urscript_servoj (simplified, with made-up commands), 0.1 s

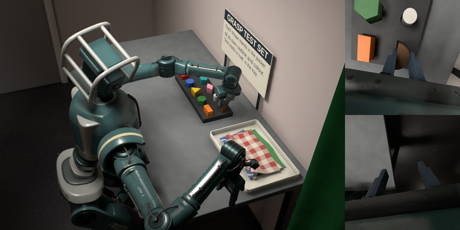R joints 96 88 -72 110 101 -113 15, 336 -438 164, -1 2 -100, 17 -99 -2, 65. L joints 89 6 -83 48 73 -105 129, 598 118 60, -1 27 -96, 100 -1 -1, 25. Torso joints 268. Base. Camera -113 -1163 1247, 25 71 -66, 94 -33 0
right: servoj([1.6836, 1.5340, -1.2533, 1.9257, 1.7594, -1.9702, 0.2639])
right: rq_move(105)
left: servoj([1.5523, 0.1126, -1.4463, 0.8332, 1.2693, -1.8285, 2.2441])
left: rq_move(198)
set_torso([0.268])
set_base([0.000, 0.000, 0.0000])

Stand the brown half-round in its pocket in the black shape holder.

left: servoj([1.5451, 0.1133, -1.4473, 0.8347, 1.2658, -1.8227, 2.2459])
left: rq_move(254)
